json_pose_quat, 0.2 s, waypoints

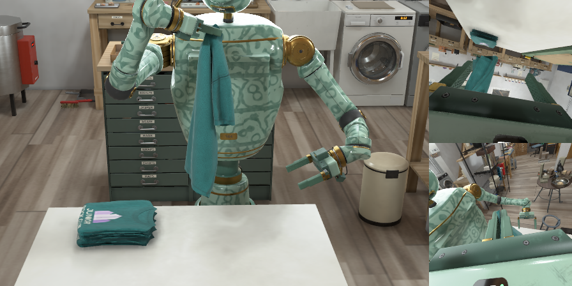R 393 -55 1427, -36 87 -33, 93 38 -1, 4. L 434 190 991, 14 -91 -38, 99 16 -1, 110. Base. Camera 2116 -125 1803, -92 4 -38, 4 100 1
{"right": {"position": [0.393, -0.055, 1.427], "rotation": [0.481, -0.458, -0.675, -0.320], "gripper": 0.004}, "left": {"position": [0.434, 0.190, 0.991], "rotation": [0.423, 0.537, 0.633, -0.364], "gripper": 0.110}, "base": [0.000, 0.000, 0.000]}

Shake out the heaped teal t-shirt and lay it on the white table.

{"right": {"position": [0.391, -0.054, 1.432], "rotation": [0.481, -0.458, -0.676, -0.319], "gripper": 0.003}, "left": {"position": [0.434, 0.180, 0.992], "rotation": [0.434, 0.533, 0.621, -0.377], "gripper": 0.104}}
